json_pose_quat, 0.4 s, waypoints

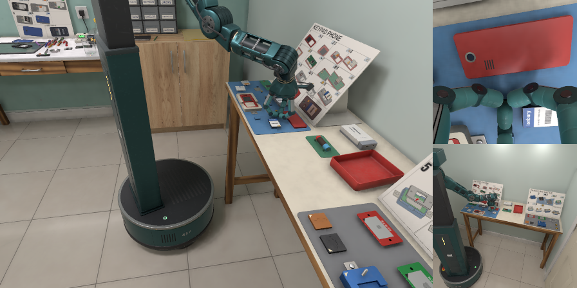R 343 -404 8, 0 0 -100, -85 -53 0, 6, tips 0 -12 137, 10 6 137, -9 5 137. Base. Camera -272 -1011 482, 40 70 -59, 87 -49 2
{"arm": {"position": [0.343, -0.404, 0.008], "rotation": [0.001, 0.875, -0.483, -0.001], "gripper": 0.006, "thumb": [0.000, -0.012, 0.137], "index": [0.010, 0.006, 0.137], "middle": [-0.009, 0.005, 0.137]}, "base": [0.000, 0.000, 0.000]}

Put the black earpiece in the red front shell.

{"arm": {"position": [0.317, -0.393, 0.016], "rotation": [0.000, 0.747, -0.664, -0.002], "gripper": 0.000, "thumb": [0.000, -0.010, 0.135], "index": [0.007, 0.005, 0.135], "middle": [-0.006, 0.004, 0.135]}}
